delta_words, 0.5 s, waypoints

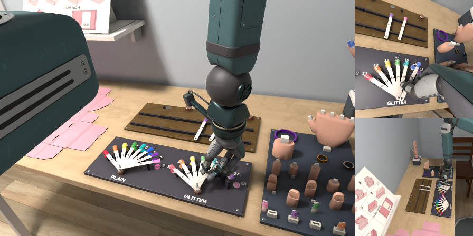R 40 427 375, -49 82 -29, 70 57 42, 0, tips 43 46 119, 20 46 120, 5 40 63. Base. Camera 1273, -5 56 83, 100 9 0

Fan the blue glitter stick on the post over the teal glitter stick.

R left 7 down 7 near 1 ccw 1t500501500i500500500m500500500 B500500501
